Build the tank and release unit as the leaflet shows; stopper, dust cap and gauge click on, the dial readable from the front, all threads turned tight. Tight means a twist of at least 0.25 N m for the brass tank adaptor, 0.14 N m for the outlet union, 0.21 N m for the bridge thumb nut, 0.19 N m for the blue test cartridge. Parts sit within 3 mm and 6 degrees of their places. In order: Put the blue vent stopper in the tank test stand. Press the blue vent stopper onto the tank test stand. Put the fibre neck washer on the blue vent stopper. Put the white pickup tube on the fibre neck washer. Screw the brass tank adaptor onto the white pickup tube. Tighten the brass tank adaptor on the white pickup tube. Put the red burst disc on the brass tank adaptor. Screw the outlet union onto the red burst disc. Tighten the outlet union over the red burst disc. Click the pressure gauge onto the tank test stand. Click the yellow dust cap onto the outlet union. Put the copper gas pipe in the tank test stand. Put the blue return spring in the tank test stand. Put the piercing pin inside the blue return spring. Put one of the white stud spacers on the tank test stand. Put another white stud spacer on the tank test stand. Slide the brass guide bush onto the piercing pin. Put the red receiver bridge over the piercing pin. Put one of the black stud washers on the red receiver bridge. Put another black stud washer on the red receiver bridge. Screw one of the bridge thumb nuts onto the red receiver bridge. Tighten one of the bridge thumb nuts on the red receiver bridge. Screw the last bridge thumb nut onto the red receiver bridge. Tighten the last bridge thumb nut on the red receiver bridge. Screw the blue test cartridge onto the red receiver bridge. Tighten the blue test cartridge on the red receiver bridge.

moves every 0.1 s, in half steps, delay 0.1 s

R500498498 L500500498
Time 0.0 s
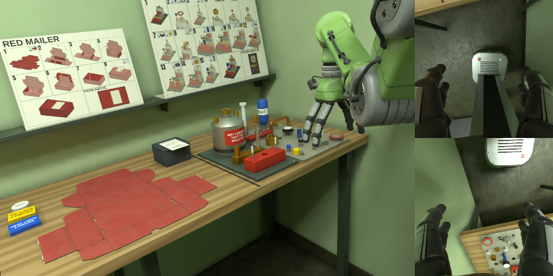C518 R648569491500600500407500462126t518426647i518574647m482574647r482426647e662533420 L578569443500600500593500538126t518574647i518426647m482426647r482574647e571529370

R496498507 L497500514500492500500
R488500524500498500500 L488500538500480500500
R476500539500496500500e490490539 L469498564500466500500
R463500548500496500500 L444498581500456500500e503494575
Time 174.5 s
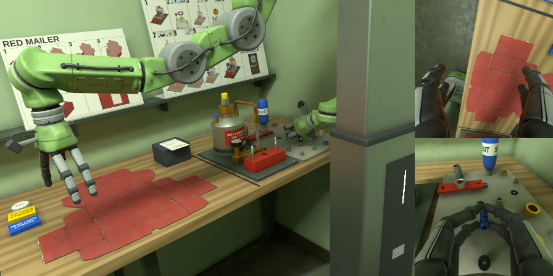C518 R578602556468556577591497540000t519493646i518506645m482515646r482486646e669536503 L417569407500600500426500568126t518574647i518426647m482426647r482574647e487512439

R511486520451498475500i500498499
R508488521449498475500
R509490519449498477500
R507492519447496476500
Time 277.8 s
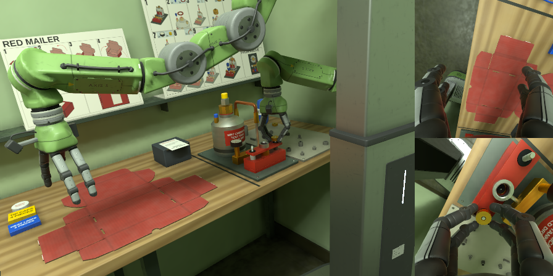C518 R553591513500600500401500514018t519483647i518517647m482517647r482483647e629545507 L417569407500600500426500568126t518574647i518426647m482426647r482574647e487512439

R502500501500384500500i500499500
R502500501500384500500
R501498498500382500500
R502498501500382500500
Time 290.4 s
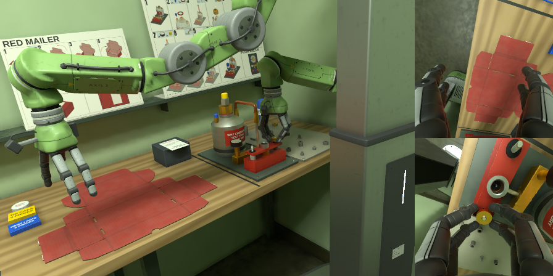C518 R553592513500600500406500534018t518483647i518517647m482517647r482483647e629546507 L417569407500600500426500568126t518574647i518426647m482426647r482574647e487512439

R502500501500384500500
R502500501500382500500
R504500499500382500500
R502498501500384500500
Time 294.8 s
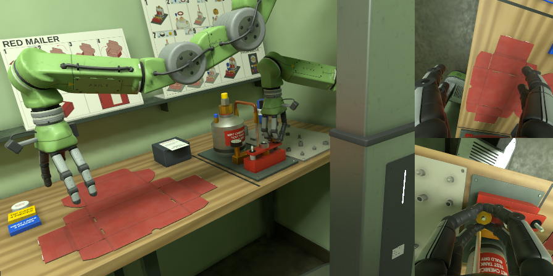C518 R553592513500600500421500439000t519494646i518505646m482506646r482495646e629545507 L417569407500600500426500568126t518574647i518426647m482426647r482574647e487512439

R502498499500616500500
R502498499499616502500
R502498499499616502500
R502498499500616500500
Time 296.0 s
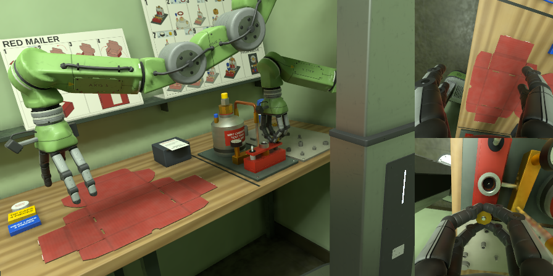C518 R553592513500600500429500570000t519494646i518505646m482507646r482495646e629546507 L417569407500600500426500568126t518574647i518426647m482426647r482574647e487512439

R502498499500488500500t499491501i500510501m500509501r500490501
R502498499499450502500i500511501m500509501r500489501
R502498499499410502500t499494501i500510501m500509501r500490502
R502500501500388500500t500498500i500504500m500504500r500496501
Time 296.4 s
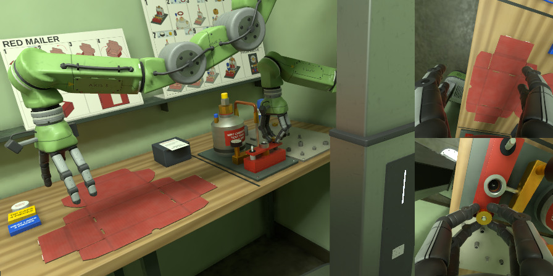C518 R553592512500600500410500543015t518485647i518516647m482516647r482484646e629546507 L417569407500600500426500568126t518574647i518426647m482426647r482574647e487512439

R502500501500386500500i500501500m500501500
R502500501500384500500i500499500m500499500r500501500
R502500501500384500500
R502498501500384500500
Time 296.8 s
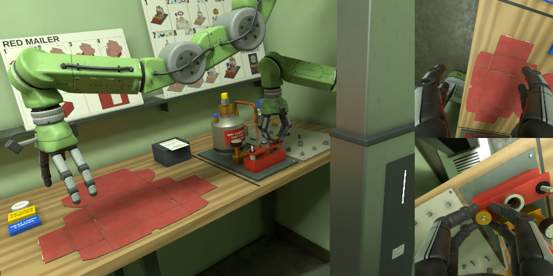C518 R553592513500600500407500464016t518484647i518516647m482516647r482483647e629545507 L417569407500600500426500568126t518574647i518426647m482426647r482574647e487512439

R502500501500384500500
R502498501500384500500
R504500499500384500500
R502498499499382502500
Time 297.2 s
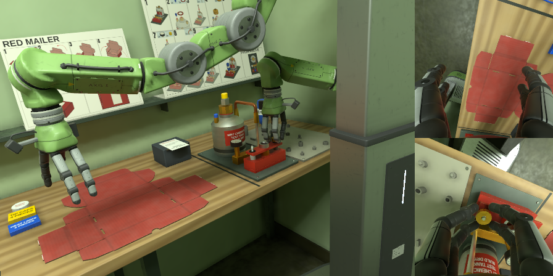C518 R553592513500600500464500407016t518484647i518516647m482516647r482484647e629544507 L417569407500600500426500568126t518574647i518426647m482426647r482574647e487512439

R502500501500384500500
R502500501502384501500
R502500501500384500500
R502500501500384500500
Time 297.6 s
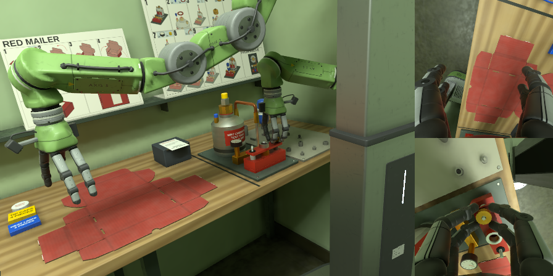C518 R554592512500600500544500410016t518484647i518516647m482516647r482484647e629542507 L417569407500600500426500568126t518574647i518426647m482426647r482574647e487512439

R502498501499384502500
R502500499499384502500
R502498501500384500500
R502500501500384500500
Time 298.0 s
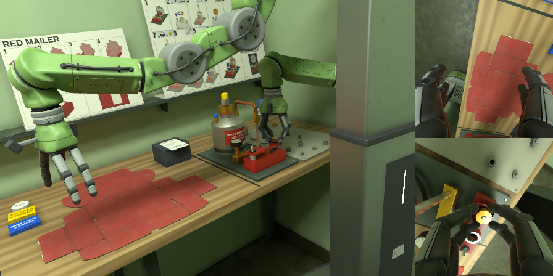C518 R553592513500600500596500471016t518484647i518516647m482516647r482484647e630540507 L417569407500600500426500568126t518574647i518426647m482426647r482574647e487512439

R502498501500392500500
R502500499500430500500
R502500499499472502500
R502498501499494502500
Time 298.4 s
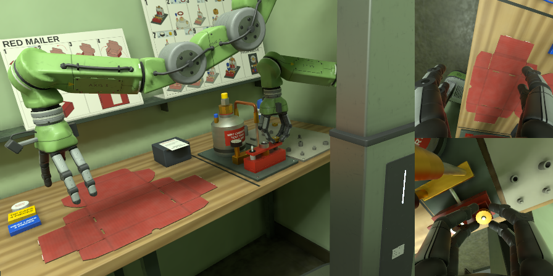C518 R553592512500600500597500523016t518484647i518516647m482516647r482484647e630539507 L417569407500600500426500568126t518574647i518426647m482426647r482574647e487512439

hold
hold
R502500501500502500500t500503500i500497500m500497500r500503500
R502500501500504500500t500505500i500495500m500495500r500506500
R502500501500504500500t500505500i500495500m500495500
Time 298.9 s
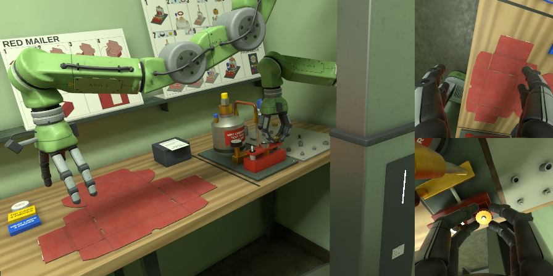C518 R553592513500600500597500522013t518486647i518515647m482515647r482485647e630539507 L417569407500600500426500568126t518574647i518426647m482426647r482574647e487512439

R502500501500504500500t500505500i500495500m500495500r500506500
R502500499500504500500t500505500i500495500m500495500r500506500
R502498499500504500500t500500499i500495500m500495500r500506500
R502498499500504500500t500499499i500494499m500500499r500506499
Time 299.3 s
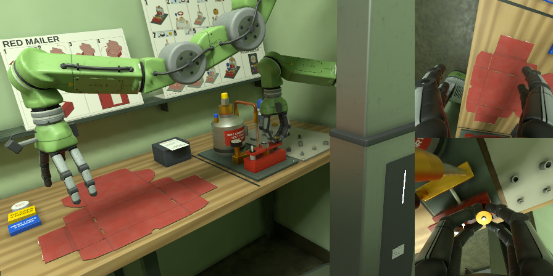C518 R553592513500600500598500519004t518491647i518510647m482510647r482491648e630539507 L417569407500600500426500568126t518574647i518426647m482426647r482574647e487512439

R502500501500510500500t500506498i500493497m500494497r500507497
R502500501500548500500t500511497i500489494m500489495r500511494
R502500501500588500500i500489494r500511494
R502498501502610501500i500489495m500490496
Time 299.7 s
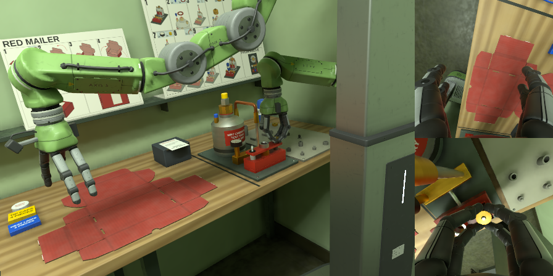C518 R554592513500600500600500497000t519494646i518507646m482507646r482494646e630540507 L417569407500600500426500568126t518574647i518426647m482426647r482574647e487512439

R502498501502616501500t500508496i500488494m500488495r500512494
R502498501500616500500t499509496i500486494m500488495r500513494
R502498501500616500500i500486493m500488494r500513493
R502498501500616500500t499509496r500512494
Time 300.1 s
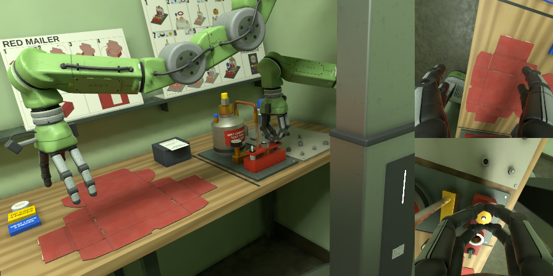C518 R553592513500600500567500425000t519495646i518507646m482504645r482497645e630542507 L417569407500600500426500568126t518574647i518426647m482426647r482574647e487512439

R502498501500616500500i500485493r500512494
R502498501500616500500
R502498501500616500500
R502498499500616500500
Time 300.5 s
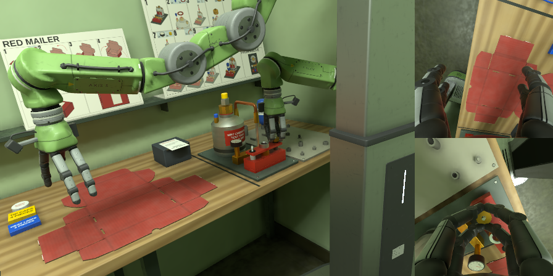C518 R553592513500600500491500400000t519495646i518507646m482504645r482498645e629544507 L417569407500600500426500568126t518574647i518426647m482426647r482574647e487512439

R502498499499616502500
R504498499499616502500
R504498499500616500500
R502498499500616500500
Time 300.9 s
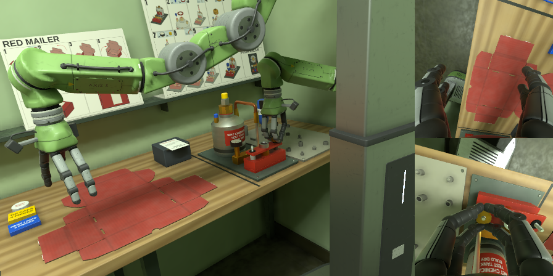C518 R553592513500600500421500439000t519495646i518507646m482504645r482498645e629545507 L417569407500600500426500568126t518574647i518426647m482426647r482574647e487512439

R502498499500616500500
R502498499500616500500
R502498499500616500500
R502498499500616500500
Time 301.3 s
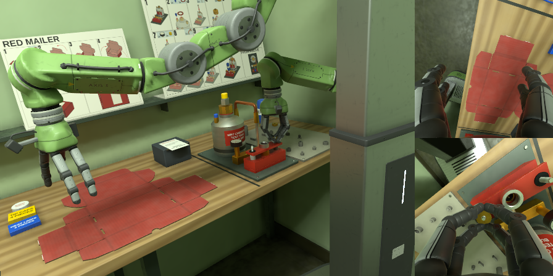C518 R553592513500600500401500517000t519495646i518507646m482504645r482498645e629546507 L417569407500600500426500568126t518574647i518426647m482426647r482574647e487512439

R502498499500608500500
R502498499500570500500
R502498499499528502500
hold
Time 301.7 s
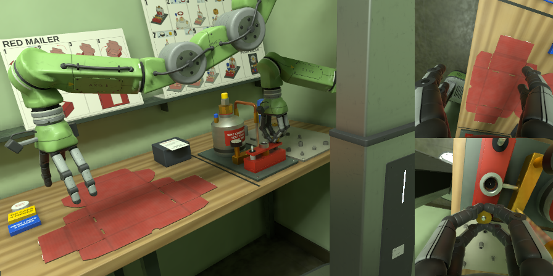C518 R553592513500600500429500570000t519495646i518507646m482504645r482498645e629547507 L417569407500600500426500568126t518574647i518426647m482426647r482574647e487512439

R502498499500500500500
hold
Rt499508497i500488495m500491496r500509496
Rt499508496i500487494r500509495
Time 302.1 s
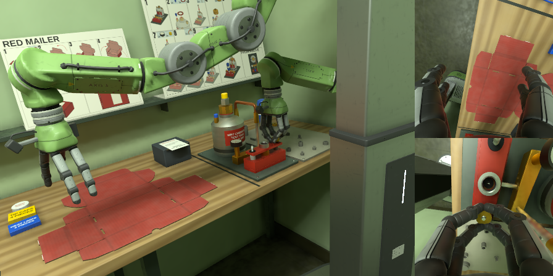C518 R553592513500600499429500571000t519495646i518507646m482504645r482498645e629547507 L417569407500600500426500568126t518574647i518426647m482426647r482574647e487512439

R502498499502498501500t499504497i500492496m500495497r500504497
R502498499502496501500t499496499i500502499m500505500r500494500
R502498499500496500500t499490500i500508500m500511501r500487501
R502498499500488500500t500490501i500509500m500512502r500486502
R502498499500452500500t500491501i500508500m500511502r500487502
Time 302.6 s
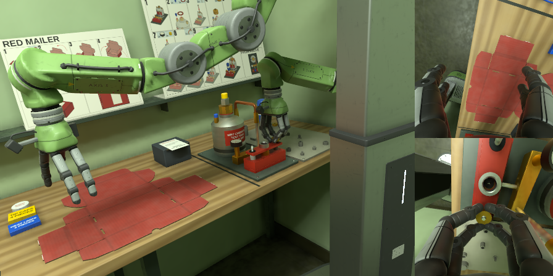C518 R553592513500600500428500569008t518488646i518512646m482510645r482491645e629546507 L417569407500600500426500568126t518574647i518426647m482426647r482574647e487512439

R502500499500412500500t500497501i500504501m500505501
R502500501500388500500i500501500m500501500r500499500
R502500501500384500500t500501500i500499500m500499500
R502500501500384500500t500501500i500499500r500502500
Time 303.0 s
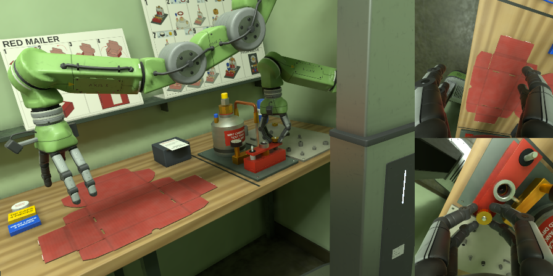C518 R553592513500600500401500514018t518483647i518517646m482517647r482482647e629546507 L417569407500600500426500568126t518574647i518426647m482426647r482574647e487512439

R502500501500384500500
R502498501500384500500
R502498501500384500500
R502500501500384500500
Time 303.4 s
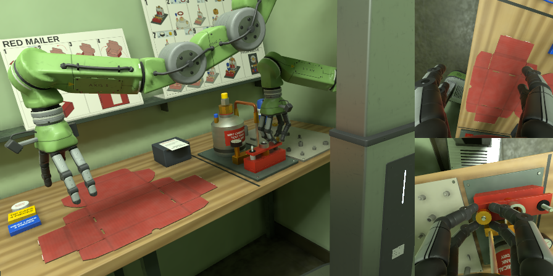C518 R554592513500600500422500437017t518484647i518516647m482516647r482484647e629545507 L417569407500600500426500568126t518574647i518426647m482426647r482574647e487512439

R502500501500384500500
R502500499500382500500
R502498501500382500500
R502500501500384500500
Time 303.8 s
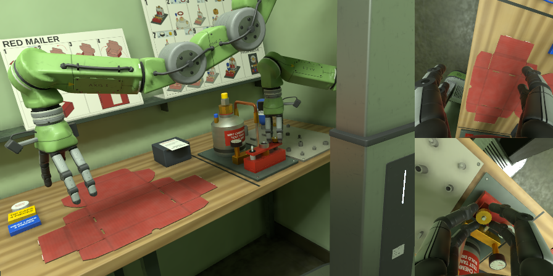C518 R553592513500600500494500400017t518484647i518516647m482516647r482484647e629543507 L417569407500600500426500568126t518574647i518426647m482426647r482574647e487512439

R502498501500384500500
R502500499500384500500
R502500499500384500500
R502500501499384502500
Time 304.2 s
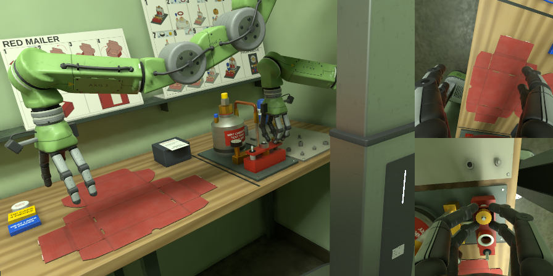C518 R553592513500600500569500428017t518484647i518516647m482516647r482484647e629542507 L417569407500600500426500568126t518574647i518426647m482426647r482574647e487512439

R502498501499384502500
R502498501500384500500
R502500499500392500500
R502500501500430500500
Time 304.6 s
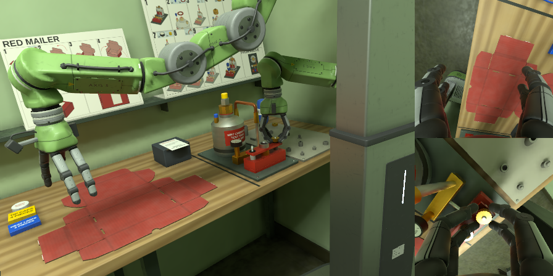C518 R553592513500600500600500501017t518484647i518516647m482516647r482484647e630540507 L417569407500600500426500568126t518574647i518426647m482426647r482574647e487512439

R502500501500472500500
R502498501
Re502488499
hold
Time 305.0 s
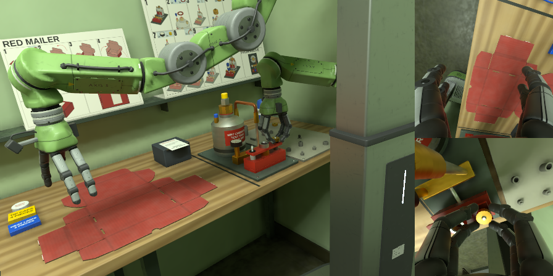C518 R553592513500600500597500523017t518484647i518516647m482516647r482484647e630539507 L417569407500600500426500568126t518574647i518426647m482426647r482574647e487512439

hold
Rt500503500i500497500m500497500r500503500
R502500501500502500500t500506500i500495500m500495500r500505500
R502500501500504500500i500495500m500495500r500505500
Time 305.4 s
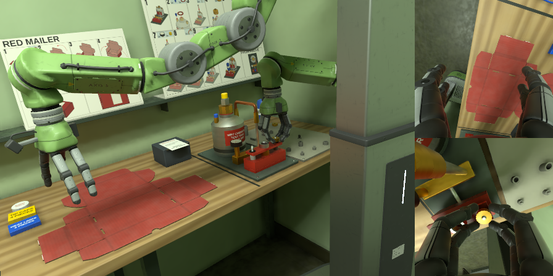C518 R553592513500600500597500522014t518485647i518515647m482515647r482485647e630539507 L417569407500600500426500568126t518574647i518426647m482426647r482574647e487512439

R502500501500504500500t500506500i500495500m500495500r500505500
R502500501499504502500t500506500i500495500m500495500r500505500
R502500499499504502500t500506500i500495500m500495500r500505500
R504500499500504500500i500500499m500494500r500503500
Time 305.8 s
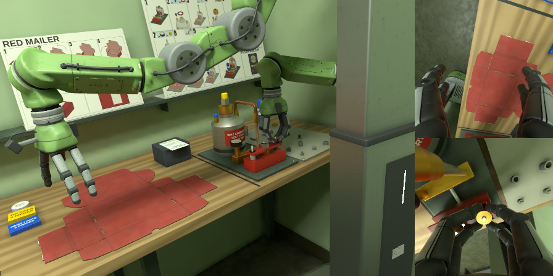C518 R553592513500600500598500519002t519492647i518510647m482510647r482491647e630539507 L417569407500600500426500568126t518574647i518426647m482426647r482574647e487512439

R502500499500510500500t500503498i500495498m500496498r500504498
R502500499500548500500t500507496i500490495m500491495r500510495
R502498501500588500500t500511494i500485493m500486492r500515492
R502498501500612500500i500485493m500486493
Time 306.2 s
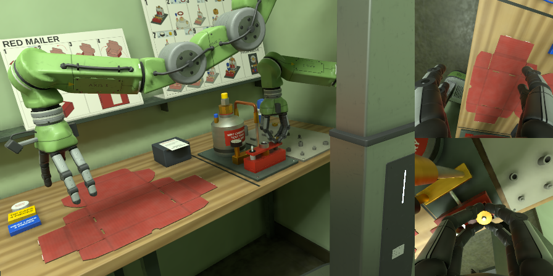C518 R553592513500600500600500497000t519494647i518507646m482507646r482493646e630540507 L417569407500600500426500568126t518574647i518426647m482426647r482574647e487512439

R502498501500616500500
R502498501500616500500
R502496501500616500500
R502498501500616500500
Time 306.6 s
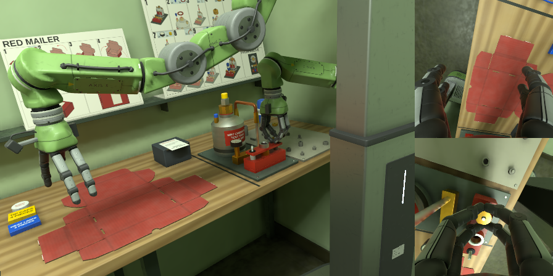C518 R553592513500600500566500425000t519495646i518506645m482506646r482494645e630542507 L417569407500600500426500568126t518574647i518426647m482426647r482574647e487512439

R502498501500616500500
R502496501500616500500
R502498501500616500500
R502498501500616500500
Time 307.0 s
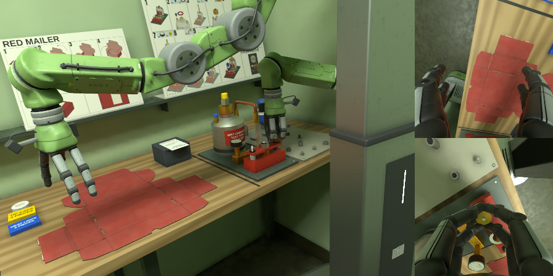C518 R553592513500600500490500400000t519495646i518506645m482506646r482494645e630543507 L417569407500600500426500568126t518574647i518426647m482426647r482574647e487512439

R502498499500616500500
R502498499500616500500
R502498499500616500500
R502498499500616500500
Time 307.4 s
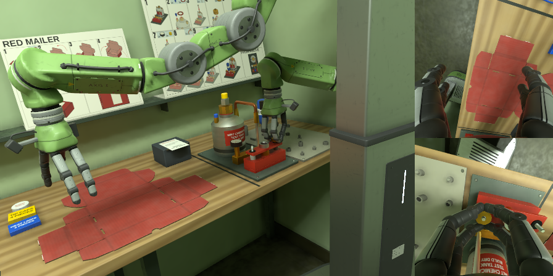C518 R553592513500600500421500439000t519495646i518506645m482506646r482494645e629545507 L417569407500600500426500568126t518574647i518426647m482426647r482574647e487512439

R502498499500616500500
R502496499500616500500
R502498499499616502500
R502498499499616502500
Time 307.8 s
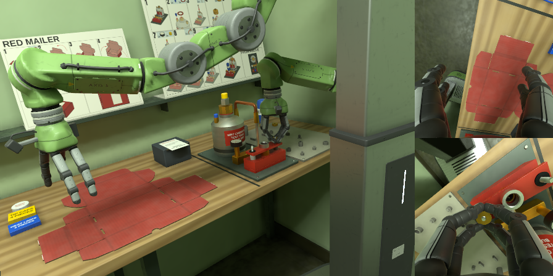C518 R553592513500600500401500517000t519495646i518506645m482506646r482494645e629546507 L417569407500600500426500568126t518574647i518426647m482426647r482574647e487512439

R502498499500608500500
R502498499500570500500
R502496499500528500500
hold
